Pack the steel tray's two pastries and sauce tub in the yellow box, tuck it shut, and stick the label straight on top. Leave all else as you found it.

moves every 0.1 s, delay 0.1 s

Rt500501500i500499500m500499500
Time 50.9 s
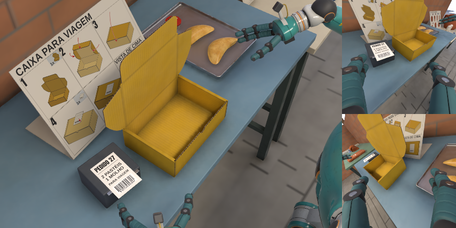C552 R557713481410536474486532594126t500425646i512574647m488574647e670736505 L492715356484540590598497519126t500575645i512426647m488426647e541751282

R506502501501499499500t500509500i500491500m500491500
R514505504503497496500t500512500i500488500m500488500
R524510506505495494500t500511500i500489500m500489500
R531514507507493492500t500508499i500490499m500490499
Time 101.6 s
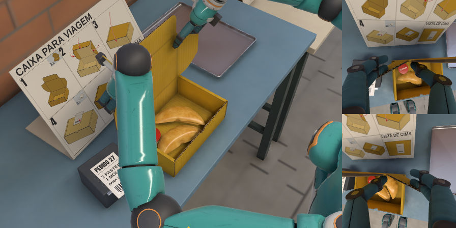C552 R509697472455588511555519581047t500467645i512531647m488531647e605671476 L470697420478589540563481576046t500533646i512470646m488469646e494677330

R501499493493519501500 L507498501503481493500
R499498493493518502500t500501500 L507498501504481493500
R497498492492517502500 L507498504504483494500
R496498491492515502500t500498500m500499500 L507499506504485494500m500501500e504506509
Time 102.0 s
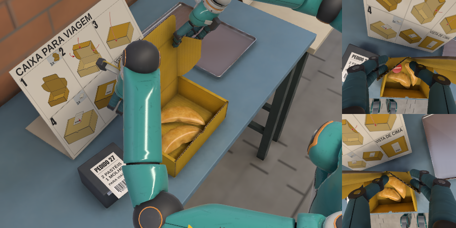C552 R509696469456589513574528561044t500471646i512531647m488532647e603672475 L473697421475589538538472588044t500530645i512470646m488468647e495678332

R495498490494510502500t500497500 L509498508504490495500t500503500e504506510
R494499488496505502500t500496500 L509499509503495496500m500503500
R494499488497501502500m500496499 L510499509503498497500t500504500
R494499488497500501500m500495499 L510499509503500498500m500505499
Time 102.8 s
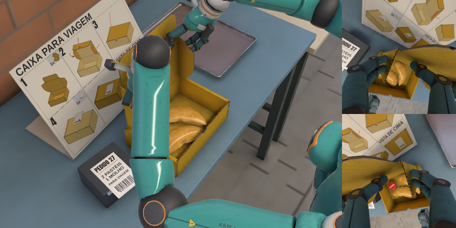C552 R505696462454588510580536548047t500468645i512531647m488534647e600673473 L478696426478588542524463590047t500532645i512470646m488466647e496680336

Lt500499500i500502500m500504499
Lt500494499i500504499m500505499
Rm500492498 Lt500492498i500506499m500506498
Lt500495499i500504500m500506499
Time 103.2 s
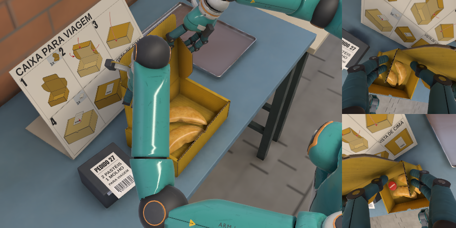C552 R506696462454588510580537548046t500468645i512531647m488532647e600673473 L478696426478588542524463590043t500530645i512472646m488467647e496680336

R500500499500499500500t500505500i500494500m500497499 Lt500497501i500503501m500501500
Rm500499500 Lt500498501i500503501m500499500
R501500500t500505500m500500501 L502500500499501500500t500498501i500498500
R501500500501499500500t500505500i500499499m500499500 L502501499499501501500t500496501
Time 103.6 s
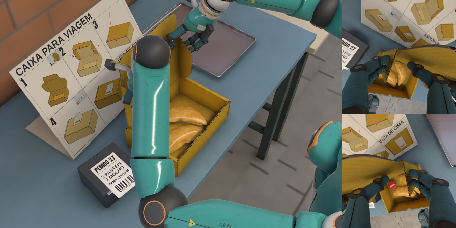C552 R506696462454588510580537548040t500473645i512528647m488533647e600673473 L479696426478588541524464590038t500525645i512474647m488466647e496680336

R502501499502499499500t500505500m500499500 L502501499499502502500i500499500m500501500
R502502499503498499500t500505500 L502502498499502502500t500496500m500501500
R503502499503498499500t500505500 L502502498498502502500t500495500
R503502500503499499500t500505500i500500501m500499500 L502503498498502502500t500494500m500501500
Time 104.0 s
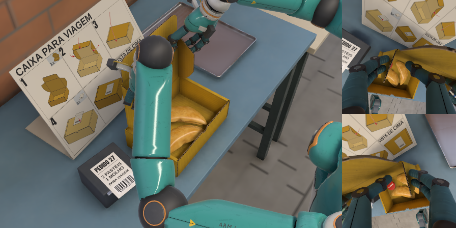C552 R507696462454588512579534551035t500478645i512528646m488533647e600673473 L479697425476588541527466590035t500521646i512472647m488465647e496680336

R503502500503499499500t500505500i500500501 L501503498498501503500t500495500
R503502499503498500500t500505500i500501500 L501503497498501503500t500495500
R503503499503498500500t500505500i500500499 L502502497499502503500t500495500m500501500
R503503499503498499500t500505500 L502502497499502503500t500495500
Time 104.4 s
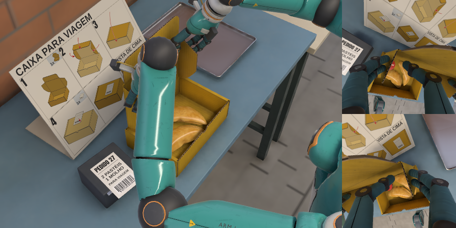C552 R508697462455588515578531554030t500484645i512528647m488533647e601673474 L480698424474588539530470590029t500515646i512473647m488464647e496680335

R503502499503499499500t500505500 L502502497499501503500t500495500m500501500
R503501500502499500500t500505500 L501502498499501502500t500495500i500499500
R503502500502499500500t500505500 L502502498499501502500t500495500
R502501499t500505500 L502502499t500498499i500502500m500502500
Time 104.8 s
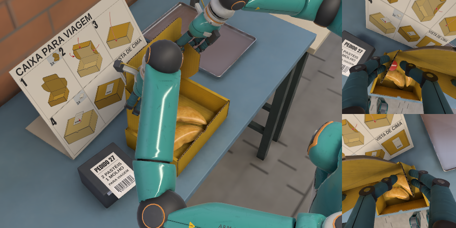C552 R510698462455588517577528557024t500490645i512528646m488534647e602673474 L481698422471588538533472590023t500509646i512473647m488464647e496681334

R502501499501500500500t500501499i500499500m500498499 L501502499500500501500t500496497i500506499m500505499
R501501499501500501500t500504498i500496500m500494499 L501501499501500501500t500493496i500509498m500508499
R501500499501500501500t500507496i500493499m500491498 L501500499501500501500t500493496i500508498m500509499
R501500499501500501500t500508496i500493498m500491498 L502500500501500501500t500494497i500507498m500509499
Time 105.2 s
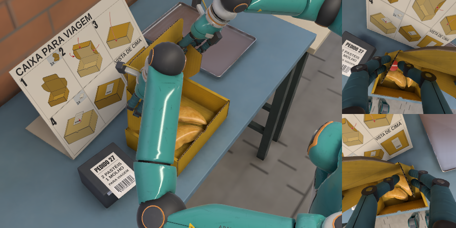C552 R510698461455587519577527558018t500494644i512526646m488532647e603674475 L481699422469587538534473590013t500503643i512477646m488467646e496681333

R502501498501500502500t500507497i500493498m500491498 L503500499501500502500t500496499i500506499
R506503495501499503500m500492499 L506503496503501502500i500505499m500506499
R510505492501498505500 L510505492504502503500t500498500i500505499m500505499
R513507490502498507500t500502500i500495500m500494500 L513508489505502504500t500497500i500505499m500505499
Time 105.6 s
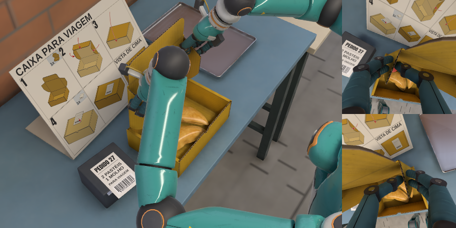C552 R512699460452585520575529559004t500502641i512521645m488525645e607676476 L483700420467585541536471589003t500498641i512482645m488473646e495684329

R514509489503497508500m500495499 L515510489506503505500m500505499
R514511489504497508500t500502500i500496500 L514512490507503505500t500497499i500504499
R514514489504497508500t500503499i500495499m500495499 L513514490506503506500t500496498i500505499m500505499
R513516490504497508500 L513516490506503507500
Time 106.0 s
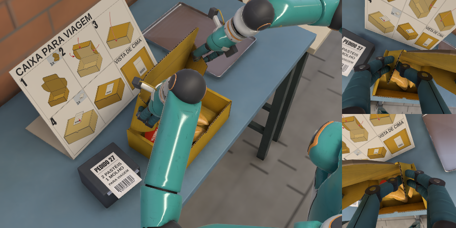C552 R519703455440577523568535564001t500503642i512519645m488523645e616681478 L490704415462577551543466583001t500497642i512483645m488475645e496691320

R513517490505497508500t500504499i500495499 L513518490507503507500e507523478
R512518490505497508500 L512520491507502507500e509523478
R510519491505497508500t500504498 L510520492506502507500m500503500e509520478
R509517493506498509500t500505498i500494499m500495499 L509518494506503508500
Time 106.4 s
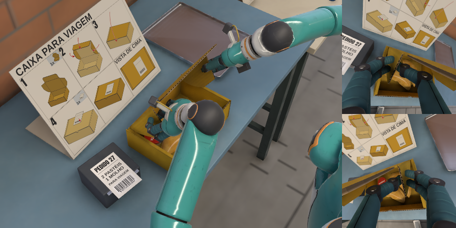C552 R524709451431568525562537569001t500503642i512519645m488523646e625688479 L495710411456568559549463579001t500497642i512483645m488475645e499699310

R509518494506498508500 L508520494505503507500
R508515496506496506500 L505517493504504507500m500504499
R507513499506494503500 L502514493502505507500
R507512501507493501500t500505497 L500513493499506507500t500495498
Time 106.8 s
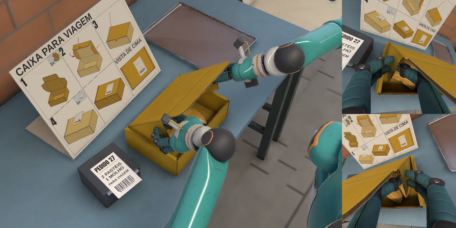C552 R528715449423558527554537575000t500503643i512519645m488523646e633694478 L498716408453558566558463573001t500498642i512484645m488475646e502705301

R506509503506494500500t500506497m500494499 L497511492498506506500
R504506502504496500500 L497507494498504504500t500493497i500504500
Rt500507496i500497500 L496505496t500492496i500503500m500503500
R501502503t500508495i500498500 Lt500490495i500502500m500502500
